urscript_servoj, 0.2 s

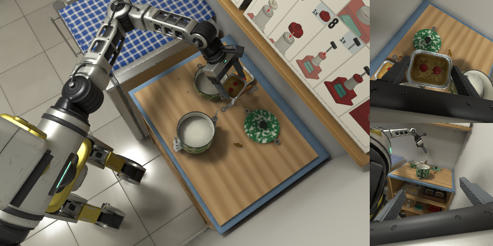R joints -27 34 83 139 -31 91 -54, 179 -270 313, 41 90 -14, 87 -33 37, 110. L joints 105 98 -92 105 -84 63 -8, 441 469 215, 63 -16 -76, -25 -97 0, 84. Torso joints 413. Base. Camera 451 22 1055, -12 30 -95, 93 38 0
servoj([-0.4790, 0.5850, 1.4492, 2.4317, -0.5373, 1.5872, -0.9417]) # right
rq_move(0) # right
servoj([1.8389, 1.7085, -1.6132, 1.8374, -1.4615, 1.0991, -0.1361]) # left
rq_move(60) # left
set_torso([0.413])
set_base([0.000, 0.000, 0.0000])

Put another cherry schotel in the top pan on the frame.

servoj([1.8534, 1.7358, -1.5501, 1.9689, -1.3996, 1.1728, -0.1447]) # left
rq_move(73) # left
set_base([0.000, 0.000, 0.0002])
